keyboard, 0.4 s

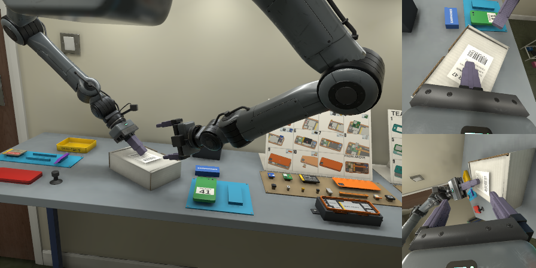R -94 302 838, -73 35 59, 27 94 -22, 94. L -184 375 917, 71 67 -21, -29 0 -96, 0. Base. Camera 458, 2 31 95, 100 -7 0

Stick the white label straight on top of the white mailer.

R> d28 r30 s57 L> d5 s5
